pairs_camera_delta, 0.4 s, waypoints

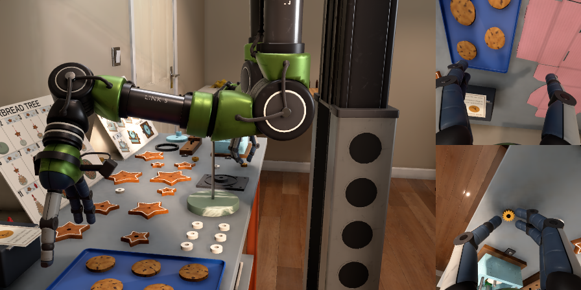R 92 47 1529, -1 97 25, -86 12 -50, 22, tips 0 -20 145, 12 19 146, -12 19 146. L -244 145 713, -1 97 25, -8 25 -97, 126, tips 0 75 145, 12 -74 147, -12 -74 147. Base. Camera 1302, 1 -97 -25

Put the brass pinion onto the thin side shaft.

R: position x=+0 y=+4 z=+1 grip=+1 thumb thumb_x=+0 thumb_y=+0 thumb_z=+0 index index_x=+0 index_y=+0 index_z=+0 middle middle_x=+0 middle_y=+0 middle_z=+0 | L: position x=+0 y=+0 z=+0 middle middle_x=+0 middle_y=+0 middle_z=+0 | base forward=+0 left=+0 turn_left=+0.0
